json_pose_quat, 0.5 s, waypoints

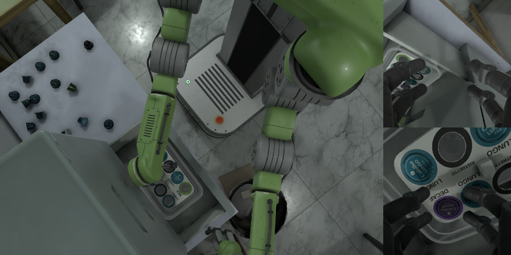R 508 119 58, 8 -4 -100, 52 86 0, 41, tips 18 -28 147, 18 28 147, -18 29 146, -18 -29 146. L 492 424 186, 24 -31 -92, 79 61 1, 53, tips 19 34 146, 18 -35 146, -18 -35 146, -18 35 147. Base. Camera 371 177 1230, -5 -6 -100, -78 63 0
{"right": {"position": [0.508, 0.119, 0.058], "rotation": [0.042, 0.267, 0.963, -0.011], "gripper": 0.041, "thumb": [0.018, -0.028, 0.147], "index": [0.018, 0.028, 0.147], "middle": [-0.018, 0.029, 0.146], "ring": [-0.018, -0.029, 0.146]}, "left": {"position": [0.492, 0.424, 0.186], "rotation": [0.180, 0.433, 0.879, -0.085], "gripper": 0.053, "thumb": [0.019, 0.034, 0.146], "index": [0.018, -0.035, 0.146], "middle": [-0.018, -0.035, 0.146], "ring": [-0.018, 0.035, 0.147]}, "base": [0.000, 0.000, 0.000]}

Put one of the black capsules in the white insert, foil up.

{"right": {"position": [0.468, 0.110, 0.134], "rotation": [0.040, 0.269, 0.962, -0.012], "gripper": 0.086, "thumb": [0.018, -0.052, 0.147], "index": [0.018, 0.052, 0.147], "middle": [-0.018, 0.052, 0.147], "ring": [-0.018, -0.052, 0.147]}, "left": {"position": [0.491, 0.423, 0.186], "rotation": [0.176, 0.432, 0.880, -0.086], "gripper": 0.054, "thumb": [0.019, 0.035, 0.147], "ring": [-0.018, 0.036, 0.146]}, "base": [0.000, -0.001, 0.000]}
